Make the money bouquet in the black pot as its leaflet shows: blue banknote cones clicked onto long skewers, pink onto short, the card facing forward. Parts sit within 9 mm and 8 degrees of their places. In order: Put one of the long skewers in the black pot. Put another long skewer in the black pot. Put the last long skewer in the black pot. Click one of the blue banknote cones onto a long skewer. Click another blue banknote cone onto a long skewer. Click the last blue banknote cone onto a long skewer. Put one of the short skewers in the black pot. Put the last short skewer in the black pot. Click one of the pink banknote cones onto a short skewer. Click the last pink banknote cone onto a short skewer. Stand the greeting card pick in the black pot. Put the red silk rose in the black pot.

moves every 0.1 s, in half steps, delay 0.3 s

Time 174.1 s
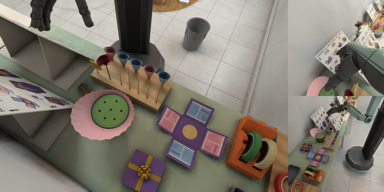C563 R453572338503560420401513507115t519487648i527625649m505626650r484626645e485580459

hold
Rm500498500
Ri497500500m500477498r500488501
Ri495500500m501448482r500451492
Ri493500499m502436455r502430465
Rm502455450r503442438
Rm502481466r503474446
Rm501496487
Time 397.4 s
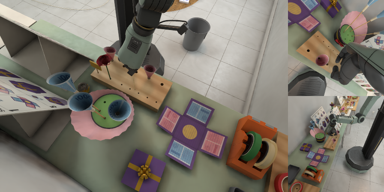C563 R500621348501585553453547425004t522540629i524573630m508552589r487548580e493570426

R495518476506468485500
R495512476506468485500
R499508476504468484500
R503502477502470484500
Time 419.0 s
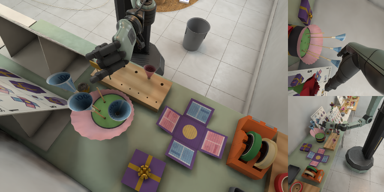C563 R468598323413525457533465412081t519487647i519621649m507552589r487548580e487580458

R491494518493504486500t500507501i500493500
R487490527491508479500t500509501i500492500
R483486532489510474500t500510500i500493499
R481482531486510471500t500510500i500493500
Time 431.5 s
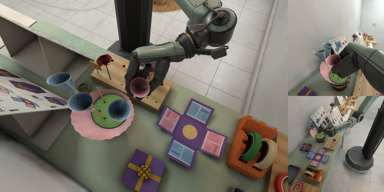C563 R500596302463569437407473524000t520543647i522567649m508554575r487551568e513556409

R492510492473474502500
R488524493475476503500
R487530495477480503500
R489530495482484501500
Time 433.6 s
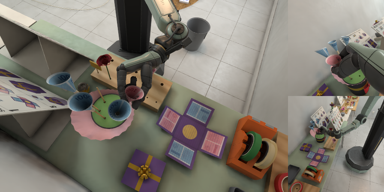C563 R496605298490540409403474499000t521543647i522567649m508554575r487551568e501571429

hold
R498504499
R498508499
R497508501
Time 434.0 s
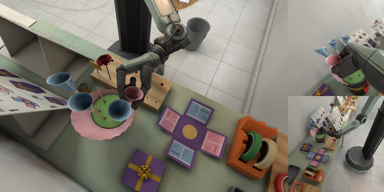C563 R496606298490540409403474499000t521543647i522567649m508554575r487551568e500571429

R497508501
hold
hold
hold
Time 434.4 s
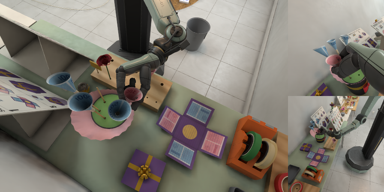C563 R495608298490540409403474499000t521543647i522567649m508554575r487551568e500571428

R500500500t500501500i500498500
Rt500501500i500499500
Rt500499500i500501500
hold
Rt500499500i500501500
Rt500499500i500501500
Rt500495500i499506500m500500501r500500501
Rt500490500i498512500m500500502r500498505
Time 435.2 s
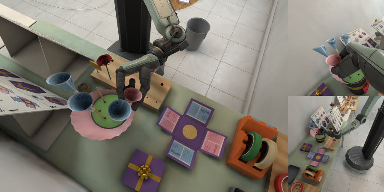C563 R495608298490540409403474499001t520541647i522568649m508554575r487551568e500570428

Rt500487501i498515501m500499508r500497508
Rt499488501i498512501m500499505r500498508
Rt499493501i499507500m500499509r500499506
Rr500500504
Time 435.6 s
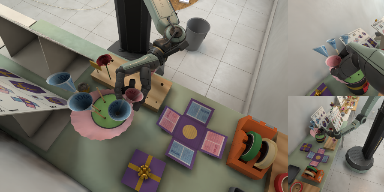C563 R495608298490540409403474499012t520534648i521577649m508554577r487550571e500570428

Rm499500506
Ri500501500
hold
Rm500500501
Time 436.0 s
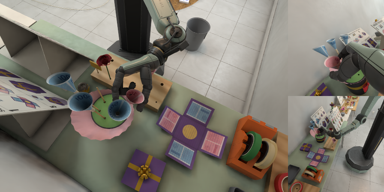C563 R495608298490540409403474499026t519525649i519587650m508552587r487548579e500570428

hold
hold
R501494513t500504500i500498500
R502488527t500507500i500494500
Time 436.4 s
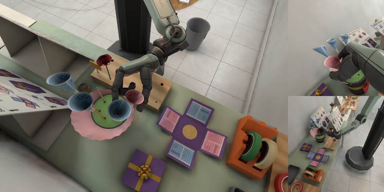C563 R495608298490540409403474499026t519525649i520588650m508552589r487548579e500570428

R503484534t500510500i501491500
R503482534t500510500i501489500
R504478536t500504500i500494500
R507476540t500500499i500499500
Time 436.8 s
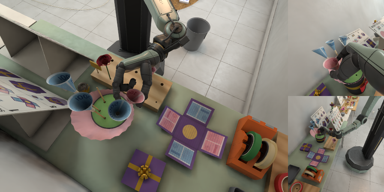C563 R495607302490540409403474499019t519530649i520585650m508552589r487548579e500572432

R515478547502498505500t501503499i500497499
R524484551508496508500t501508498i501492498m500500497r500500497
R536492554513494512500m500500496r500500496
R545498553518492514500m500500496
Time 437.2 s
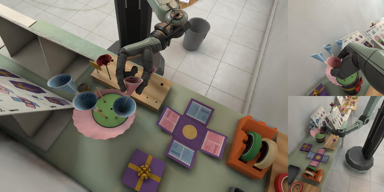C563 R497602310490541409403474499012t519535648i520579650m508552589r487548579e497576441

R540498538521494513500m500500496r500500497
R532492522521496511500t500502500m500500496r500500497
R520486499522500509500i500499500m500500496r500500497
R508480482522502505500t500502500i500498500m500500496r500501497
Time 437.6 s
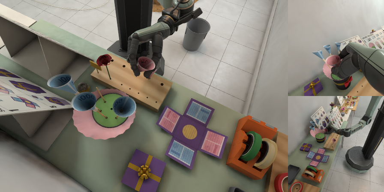C563 R505601323490550414406466491001t520542647i521572648m508552585r487548576e495578450

R495474459523504501500t500502500m500500496r500501497
R485468442524508499500i500498500r500501497
R477466430523510497500t500503500i500498500m500501498r500501497
R474468427522510494500t500503499i500497499m500501498
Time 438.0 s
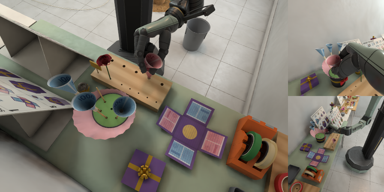C563 R508598322487563423408463485000t520543647i522571648m508552579r487549572e498577448

R476472438515508495500i500498500m500502499r500502499
R481480457510506498500t500501500i500499500m500501501r500501500
R489490480t500500501i500500501m500500503r500500502
Rt500499501i500501500m500499504r500499504
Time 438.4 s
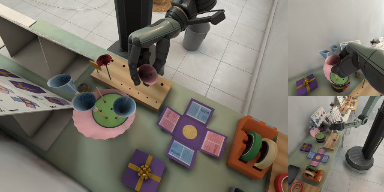C563 R503591307484575436406468486000t520543647i522570649m508553576r487550568e503571431

R499500502i500499500m500499505r500499504
R500500500i500499500m500499504r500499504
Rt500502500i500498500m500500504r500499503
Rt500503499i500497499m500500501
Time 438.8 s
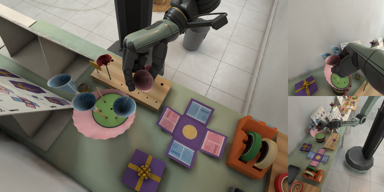C563 R501589303484577439406469486001t520542648i521572650m508553580r487550571e504568424

Rr499500500
Rm500500499r500500499
hold
hold
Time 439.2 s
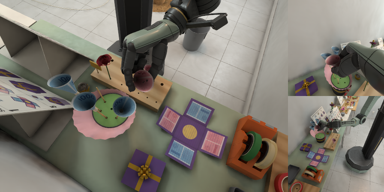C563 R501589303484577438406469486000t520543648i521571650m508553584r487549574e504568424

R496500498494500498500
R493500497486500497500
R488502497478498495500
R488504497472498495500
R490512498466498494500
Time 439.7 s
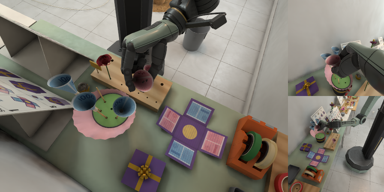C563 R501589302484575436405470487000t520543648i521571649m508553583r487549574e504568424

R493520497464496494500
R496530498467496495500
R502532501470498494500t501503500i500497500m500500499r500500499
R506532502474498494500t501502500i500498500
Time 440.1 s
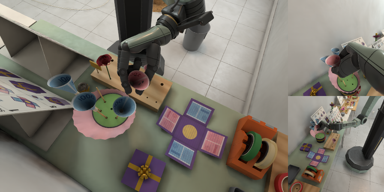C563 R499591301489560421404472493000t520543648i521571649m508553583r487549574e501571430

R506530502480498496500
R501526503486498498500
R499524502492498499500
R495522502
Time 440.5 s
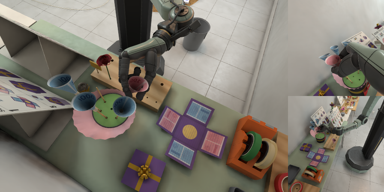C563 R499597301492542410403475496000t520543648i521571650m508553582r487549573e500573434

R493518501
R496512500
hold
hold
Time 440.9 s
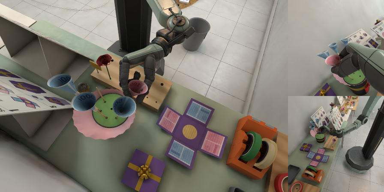C563 R499602301494537407403475497000t520543648i521571650m508553582r487549573e499573434

hold
R498502499
R496504498
R496506498
R498508499
R497506501
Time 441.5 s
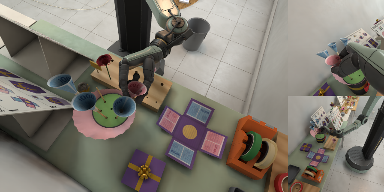C563 R498603301494537407403475497000t520543648i521571650m508553582r487549573e499573434

R497506501
R497506501
R498506499
R496508498
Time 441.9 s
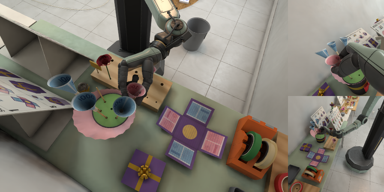C563 R498604301494537408403475497000t520543648i521571650m508553582r487549573e499573433

R496510500
R497510501
R497508501
R498506499
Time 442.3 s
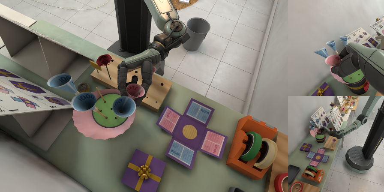C563 R497606301494537408403475497000t520543648i521571650m508553582r487549573e499573433

R498502499
hold
hold
Rt500502499
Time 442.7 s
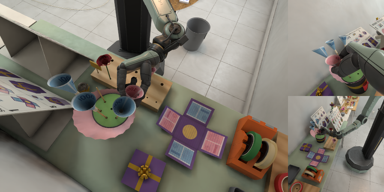C563 R497608301494537407403475497000t520543648i521571650m508553582r487549573e499572433

Rt500501500i500499500
Rt500499500i500501500
hold
Rt500499500i500501500
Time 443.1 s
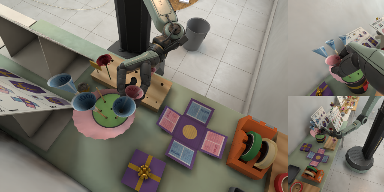C563 R497608301494537408403475497000t520542648i521571650m508553582r487549573e499572433

Rt500499500i500501500
Rt500497500i499503500
Rt500493500i499507500m500500502r500500502
Rt500490500i499510500m500499504r500499504
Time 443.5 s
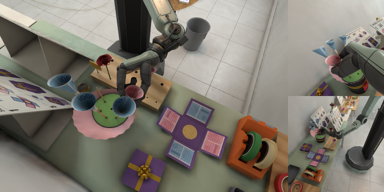C563 R497608301494537408403475497002t520541648i521572650m508553582r487549573e499572433

Rt500488500i499512500m500499504r500499505
Rt500489500i499510500m500499504r500500504
Rm500500503r500500503
hold
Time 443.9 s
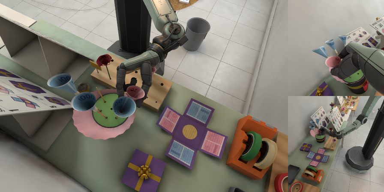C563 R497608301494537408403475497012t520534649i521579650m508552584r487549575e499572433

Rm499501502
hold
hold
hold
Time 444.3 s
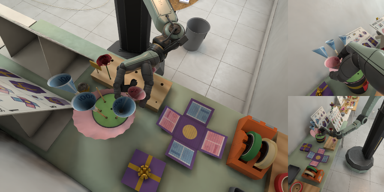C563 R497608301494537408403475497027t520524648i520589650m508552588r487548579e499572433

R500494515
R503488529
R503486536
R503484534
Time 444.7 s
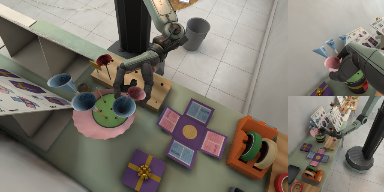C563 R497608301494537408403475497028t520524649i520589650m508552590r487548579e499572433

R504482536
R504476536
R504470532504500502500
R508464527512500503500t500502500i500498500
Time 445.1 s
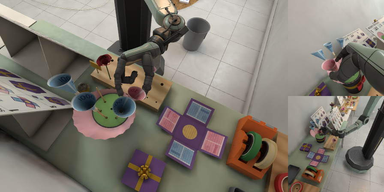C563 R497605308494538408403475497028t520524649i520589650m508552590r487548579e497575440

R511458520518500503500t500505500i500495500
R513456510524498505500
R512458496529498508500t500504500i500495500
R512462486533498509500t500503500i500495500
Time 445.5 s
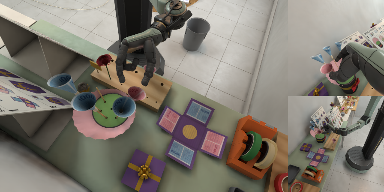C563 R498598315493542409403475495028t520524649i520589650m508552590r487548579e495578448

R510474472536498508500t499503500i500495500
R507486462534498507500t500503500i501495500
R503496460527498507500t500504500i501494500
R500504463522498505500t500504500i500494500
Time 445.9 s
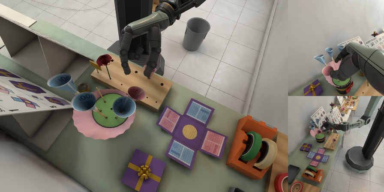C563 R501590316492560420405471488019t520529649i520583650m508552590r487548579e497577445

R498508473514498503500t500504500i500495500
R496510483508500501500t500504500i500494500
R496508494t500504500i501494500
Rt500504500i501494500
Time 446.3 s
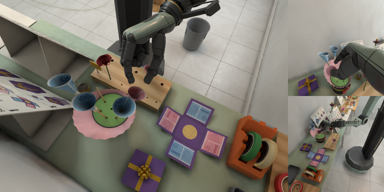C563 R502590308489575435407470480012t520533649i521576650m507552590r487548579e501572432

Rt500504500
R500500500t500504500
Rt500504500
Rt500504500
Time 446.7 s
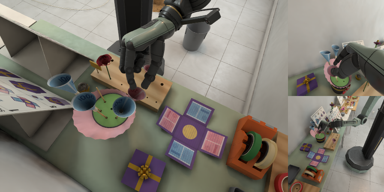C563 R501591306489577438407470479003t520538649i522569650m507552590r487548579e502571430

R501504498t500504498i501495498m500500499
R501508498t499500500i499500500m501500500
R503510499t500501500i500499500
R502510501t500508498i501492497m500500498r500500498
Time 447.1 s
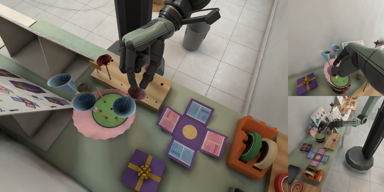C563 R501591306489577438407470479000t520543649i522567650m507552590r487548579e502571430

R502510501t502517494i503483493m500499496r500500496
R501510498t500499501i500504501m500500501r500500501
R496514498i499505502
R491520501t500497501i499505502
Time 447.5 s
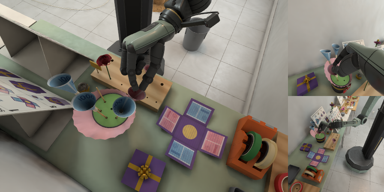C563 R502593306489577438407470479000t520546648i522564649m508552589r487548579e502571430

R490522502
R491518501
R492514499
R494516500
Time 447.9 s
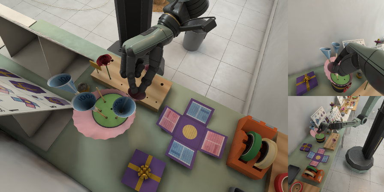C563 R501597306489577438407470479000t520546649i522567650m508552590r487548580e501571430

R493518501t499499501
R491520501t498498501i500503500
R491518501t497496501
Rt496495501i499505501
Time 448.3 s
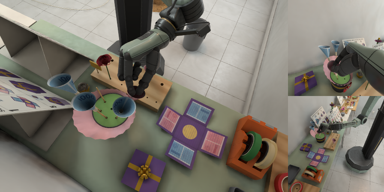C563 R500600305489577437407470479000t521547648i522565650m508552590r487548580e501571431

R494516500t495494501i498506501
R494514498502500501500i498506502
Rt495493502i499507502
R496516500t495492502
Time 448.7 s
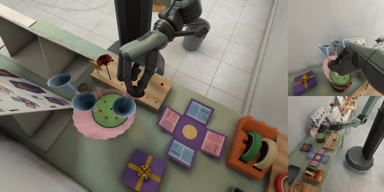C563 R499601306489577437407470479000t522548648i523564649m508552590r487548580e500572431

Rt494491502i498509502
R500500500t494489502i498511502
R505480498t494488502
R512462496t494487502i498512502
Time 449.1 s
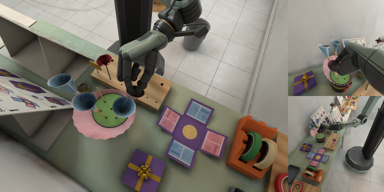C563 R499600306489577437407470479000t521548648i522564649m508552590r487548580e500572431

R515450500t497488501
R516454509t499494501i499505501
R514468519499502497500t503502499i500497499
R513484536499506493500t504502499i500498499
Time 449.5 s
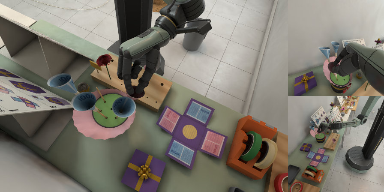C563 R500596305489577438407470479001t516542649i521572651m508552590r487548580e501571430

R515498554498508488500t504499499i500502499
R515520573499508487500t502493499i499507499
R516538587500508485500t501491500i499510500
R516552591498510484500t500489500i499511500
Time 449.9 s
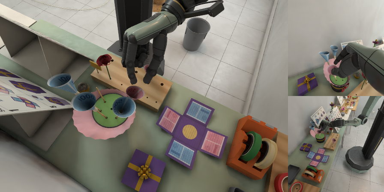C563 R503589310490577437406472481006t518538649i521574651m508552590r487548580e502572432

R515560590497510486500t500490500i499509500
R514564588499508487500
R514564588500508485500t500497500
R512560585500510485500i500501500
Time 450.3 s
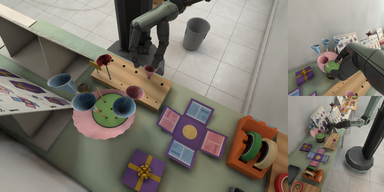C563 R507596328494577437402483488020t519529649i520584650m508552590r487548580e498576445

R511552578499508487500
R511540563500506489500
R508530544501506492500
R503518525500504494500
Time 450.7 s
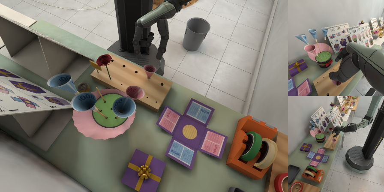C563 R510609347498577436400493495029t519522649i519589650m508552590r487548580e492580459

hold
hold
hold
R504520491
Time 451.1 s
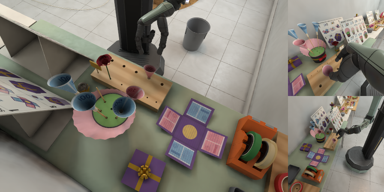C563 R512616358501576435400500499030t519522649i520590650m508552590r487548580e488580465

R505540483502500501500
R504548476
R503546473
R503536473
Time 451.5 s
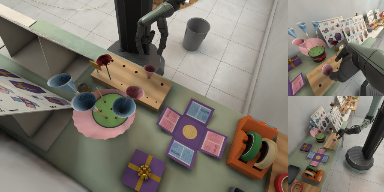C563 R512618357501576435400500499030t519522649i520590650m508552590r487548580e489580465

R500526474
R501518477
R501514481
R500508489
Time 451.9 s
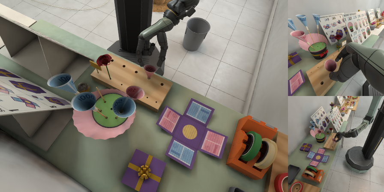C563 R513628351500577436400500499030t519522649i520590650m508552590r487548580e492580460

hold
hold
Rt500502500i500498500
Rt500505500i500495500
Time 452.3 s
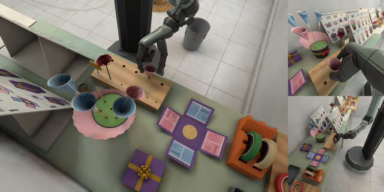C563 R513631347501577436400500499030t519522649i520590650m508552590r487548580e494579457

Rt500505500i500495500
Rt500505500i500495500
Rt500504500i500495500
Rt500500499i500498500
